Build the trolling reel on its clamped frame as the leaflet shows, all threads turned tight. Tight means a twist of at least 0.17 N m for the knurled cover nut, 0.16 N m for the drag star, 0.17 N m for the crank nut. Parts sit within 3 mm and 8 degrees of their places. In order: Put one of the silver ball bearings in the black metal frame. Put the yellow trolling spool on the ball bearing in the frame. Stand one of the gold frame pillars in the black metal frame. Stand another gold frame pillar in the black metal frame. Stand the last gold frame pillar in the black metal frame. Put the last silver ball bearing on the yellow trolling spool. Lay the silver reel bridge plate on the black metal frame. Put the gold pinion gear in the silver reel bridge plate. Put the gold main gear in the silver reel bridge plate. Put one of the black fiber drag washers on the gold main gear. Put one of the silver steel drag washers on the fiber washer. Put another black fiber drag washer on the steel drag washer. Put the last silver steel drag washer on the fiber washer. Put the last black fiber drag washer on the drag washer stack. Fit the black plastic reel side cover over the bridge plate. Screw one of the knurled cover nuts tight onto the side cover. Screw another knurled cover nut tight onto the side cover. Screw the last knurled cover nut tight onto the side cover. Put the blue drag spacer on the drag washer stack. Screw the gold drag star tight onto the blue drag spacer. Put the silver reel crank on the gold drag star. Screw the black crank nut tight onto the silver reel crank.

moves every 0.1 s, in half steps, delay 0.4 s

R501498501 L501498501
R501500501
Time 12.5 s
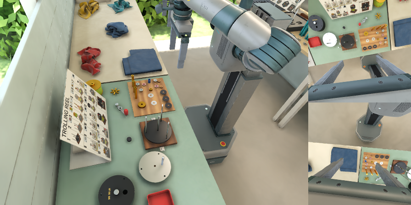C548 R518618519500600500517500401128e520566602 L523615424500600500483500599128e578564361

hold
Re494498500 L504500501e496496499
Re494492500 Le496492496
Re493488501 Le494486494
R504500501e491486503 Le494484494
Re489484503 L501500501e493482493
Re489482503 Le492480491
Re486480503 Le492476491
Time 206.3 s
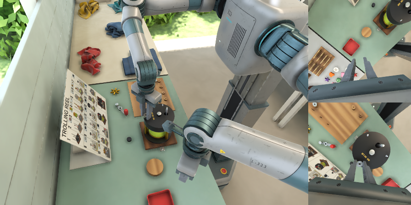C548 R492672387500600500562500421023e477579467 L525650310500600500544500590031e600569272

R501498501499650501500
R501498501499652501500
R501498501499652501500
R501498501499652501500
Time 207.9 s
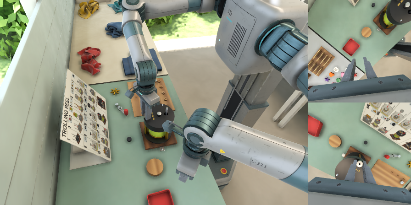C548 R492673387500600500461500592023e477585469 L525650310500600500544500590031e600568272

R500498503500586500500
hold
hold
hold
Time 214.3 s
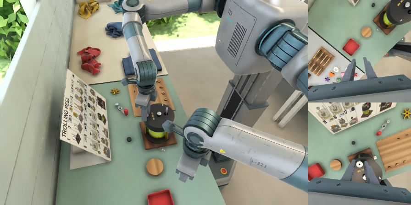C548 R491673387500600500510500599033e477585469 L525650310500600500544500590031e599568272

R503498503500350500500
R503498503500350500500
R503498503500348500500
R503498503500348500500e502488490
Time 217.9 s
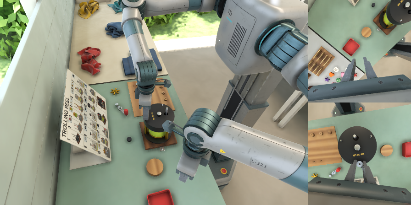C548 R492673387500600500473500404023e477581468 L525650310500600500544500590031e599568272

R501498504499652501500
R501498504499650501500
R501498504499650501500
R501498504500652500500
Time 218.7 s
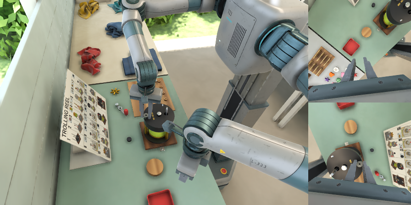C548 R492673387499600500408499540023e477584468 L525650310500600500544500590031e599568272

R503498503499652501500
R503498503500650500500
R503498503499644499500e501512499
R503498503500574500500
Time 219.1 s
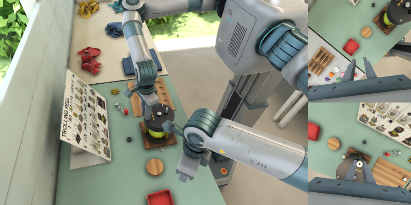C548 R492673387500600500470500595023e477585469 L525650310500600500544500590031e599568272

R503498503500484500510
R503498503500406500500
R501498501500368500500
R501498501500354500500
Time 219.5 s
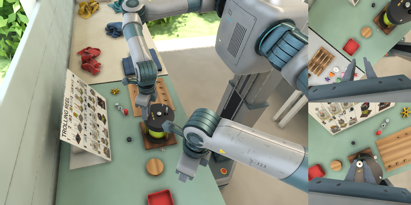C548 R492673387500600500549500587023e477587469 L525650310500600500544500590031e599568272

R500498503500352500500
R500498503500350500500
R501498504500350500500
R503498503500350500500e500484494
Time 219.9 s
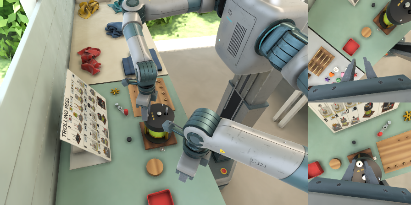C548 R492673387500600500506500600033e477586469 L525650311500600500544500590031e599568272

R503498503500350500500
R501498501500350500500
R501498501500348500500
R501498501500348500500
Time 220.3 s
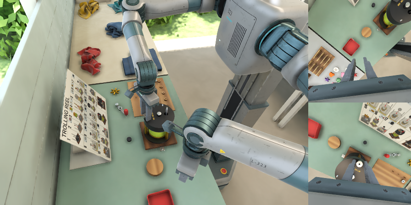C548 R491673387499600500429499571033e477584468 L525650310500600500544500590031e599568272

R503498503500350500500
R501498504500350500500
R501498504500350500500
R500498503503350500500
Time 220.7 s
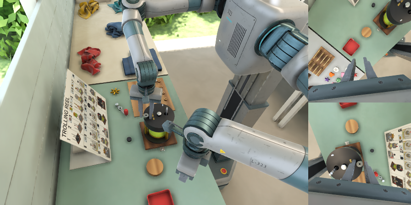C548 R492673387499600500400499494033e477582468 L525650310500600500544500590031e600568272

R501498501503350500500
R501498501501350501500e502490493
R503498503500350500500
R503498503500348500500
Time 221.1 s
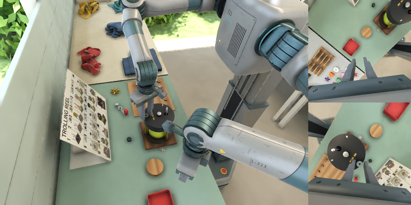C548 R492673387500600500439499421033e477581468 L525650310500600500544500590031e600568272

R503498503500348500500
R501498501500350500500
R501498501500356500500
R500498503500424500500
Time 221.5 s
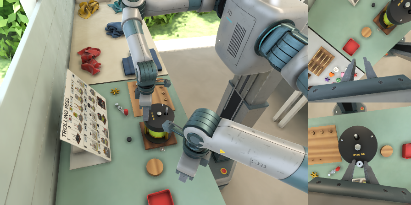C548 R492673387499600500519500402033e477579467 L525650310500600500544500590031e600568272

R503498503500514500485e501496496
R503498503500588500500
R503498503500626500500
R501498504500638500500
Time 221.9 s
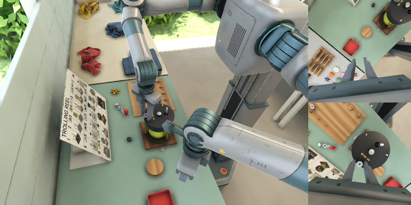C548 R492673387500600500585500447033e477579467 L525650310500600500544500590031e600568272

R501498504500642500500
R501498504500644500500
R501498504500644500500
R501498504500644500500e502504493
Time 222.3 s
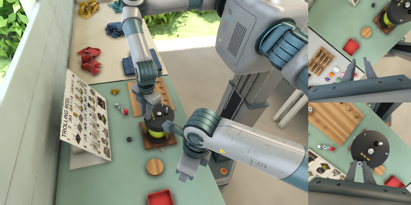C548 R492673387500600500555500417023e477579467 L525650310500600500544500590031e599567272

R501498504500644500500
R501498504500644500500
R501498504499644501500
R501498504499644501500
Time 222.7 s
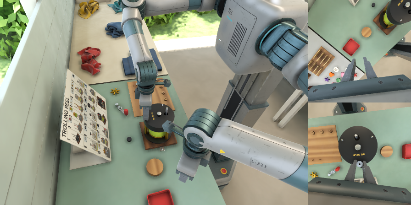C548 R492673387500600500478500402023e477581468 L525650310500600500544500590031e599568272

R501498504499644501500
R501498504499644501500
R501498504500644500500
R501498504500644500500e501508496
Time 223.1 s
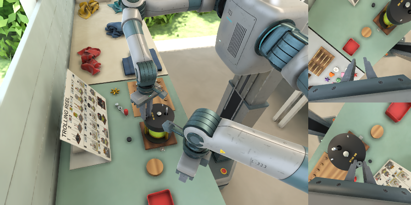C548 R492673387500600500414500449023e477581468 L525650310500600500544500590031e599568272

R501498504500644500500
R501498504500644500500
R501498504499642501500
R501498504499608501500
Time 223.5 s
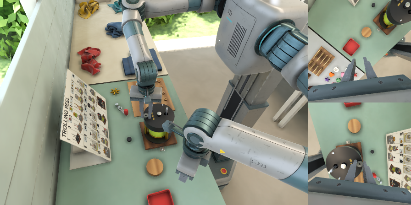C548 R492673387500600500404500527023e477583468 L525650310500600500544500590031e599568272

R501498504500564500500
hold
hold
R501498504500502500500
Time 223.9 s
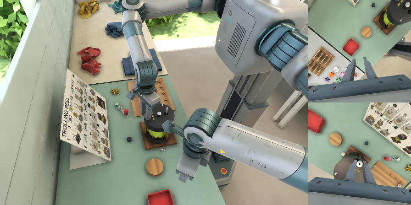C548 R492673387499600500459500591023e477585469 L525650310500600500544500590031e599568272

hold
hold
R501498504500544500490
R503498503500584500500
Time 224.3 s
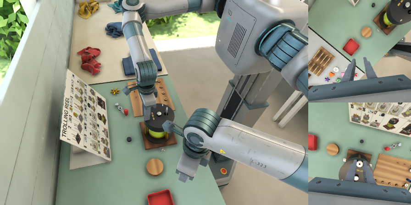C548 R492673387500600500470500595023e477585469 L525650310500600500544500590031e599568272

R503498503500600500500
R503498503500592500500
R501498504500580500500
R501498504500574500500
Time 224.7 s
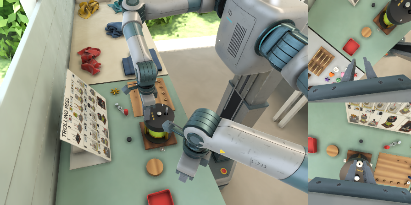C548 R492673387500600500488500599022e477586469 L525650310500600500544500590031e599568272

R501498504499572501500
R501498504499572501500e501502496
R503498503499570501500
R503498503500568500500
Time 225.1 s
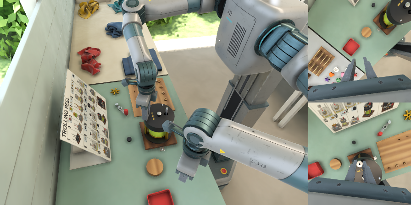C548 R492673387500600500537500593022e477587469 L525650310500600500544500590031e599568272

R503498503500550500500
hold
hold
hold
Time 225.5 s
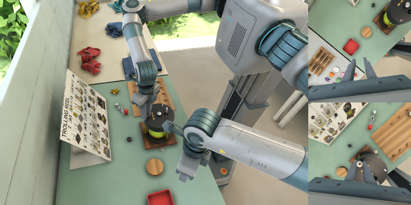C548 R492673387500600500569500572022e477588469 L525650310500600500544500590031e599568272

hold
hold
R501498504500502500511
hold
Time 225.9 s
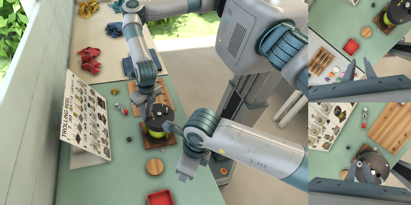C548 R492673387500600500577500564022e477588469 L525650310500600500544500590031e599568272

hold
R501498501
R501490501
R501476501
R500458511500496500500
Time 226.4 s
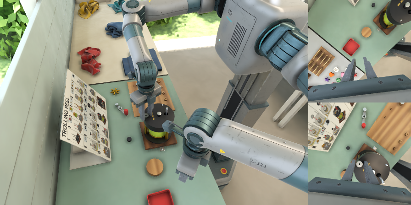C548 R492673388500600500578500563033e477588470 L525650311500600500544500590031e599568272

R498444530500488500500
R492450564500472500500
R483468606500456500500
R478494641500442500509
R475514661500432500500
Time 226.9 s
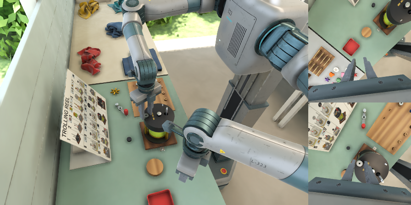C548 R492669388500600500577500564033e476585471 L525650310500600500544500590031e599568272

R474530668500426500500e498500656
R474538668500420500500e508500657
R477546668501418499500
R475550667501416499500
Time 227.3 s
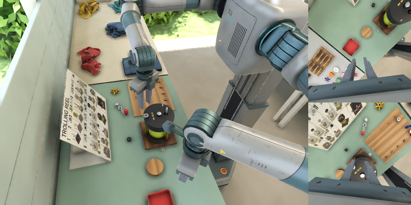C548 R489665405499600500559500581042e473582491 L525650310500600500544500590031e599568272

R475558667501414499500
R474562665501414501500e544508642
R477568662501416501500
R477572660501418501500
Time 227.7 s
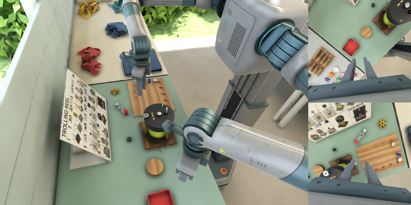C548 R484671432500600500518501598042e476583517 L525650311500600500544500590031e600568272

R480578651501422499500
R480582637500430500500e553516594
R483580614500440500500
R488578585501452501500
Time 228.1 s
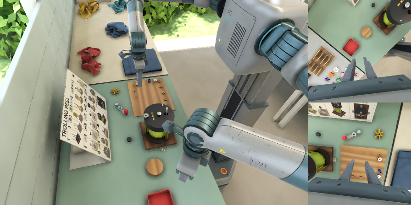C548 R479682458499600500471500596042e483584540 L525650311500600500544500590031e600568272

R494566554501466501500
R497552528501480501500
R500534511500490500500
hold
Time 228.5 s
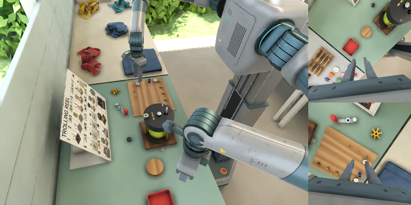C548 R476695479500600499437501578042e491587554 L525650311500600500544500590031e600568272

R501504501500498500500
R501500501
hold
hold
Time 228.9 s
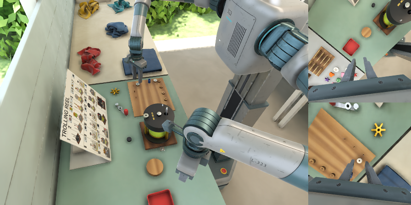C548 R475704484500600500428500569042e492591554 L525650311500600500544500590031e600568272

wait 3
R503498500
hold
hold
R501506501
R501514501
R501526501
R503534500
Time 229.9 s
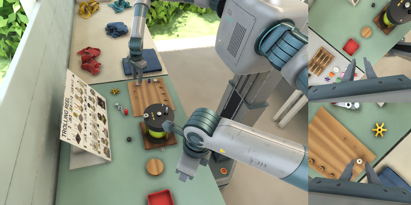C548 R475704484500600500428500569042e492591554 L525650311500600500544500590031e600568272

R503536500
R501534501e495516486
R501526501
R501514501499500501460
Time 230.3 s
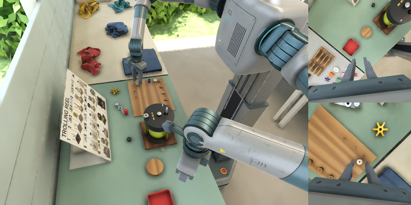C548 R475708484500600500428500569042e492593553 L525650311500600500544500590031e600568272

R501506501499500501460
R501502501500500500472
R501502501500500500500
hold
